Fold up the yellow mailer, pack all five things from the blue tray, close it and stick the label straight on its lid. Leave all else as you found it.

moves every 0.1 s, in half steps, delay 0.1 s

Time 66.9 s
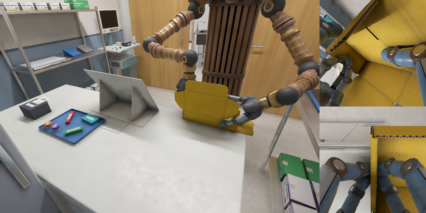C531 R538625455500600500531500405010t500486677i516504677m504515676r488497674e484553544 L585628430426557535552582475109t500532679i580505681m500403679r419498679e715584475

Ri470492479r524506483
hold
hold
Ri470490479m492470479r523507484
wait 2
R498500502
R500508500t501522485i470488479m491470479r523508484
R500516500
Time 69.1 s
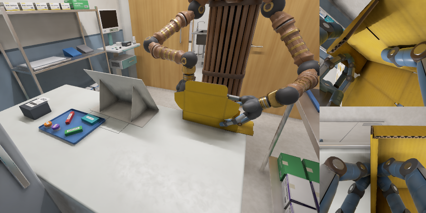C531 R538627454501600499532499405007t500487676i515504675m505513674r490495672e484553544 L585627431426557535551582474110t500533678i579505681m500403679r418502678e715584474

R502536500t500519488i472496481m495474482r522504485
R502530500t500518489i473496483m495475484r521505487
R502526502i474496483r520505487
Rm495476485
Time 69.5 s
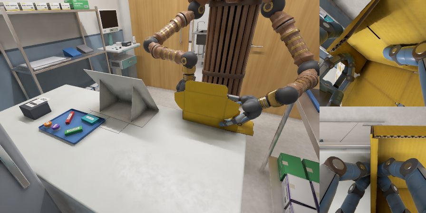C531 R538627454501600500532499405007t500486676i515504675m505513674r490495673e484553544 L584627431426557535551582475114t500537679i580506681m500403679r419503678e715584474

R502532500t500518490i475496484
R502538500t500517490m495477485r519505488
R502546502
R502552502
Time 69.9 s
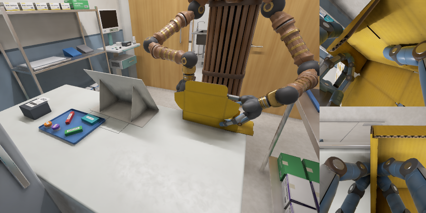C531 R538627454500600500532499405007t500486676i515504675m505513674r490495673e484553544 L584627431426557535551582475114t500537679i580506681m500403679r419503678e715584474

R502556502
R502548502
R504542502
hold
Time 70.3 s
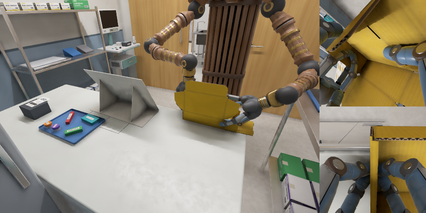C531 R537630454500600499531499405008t500486676i515504675m505513674r490495673e485555544 L584627431426557535551582475114t500537679i580506681m500403679r419503678e715584474

hold
R504536502t500511494i484497491m497485492r512503493
R504534502t500503498i496499498m499496498r503501498
R504530502t500499500i501500500m500501500r499500500
R506522502t500499500r499500500
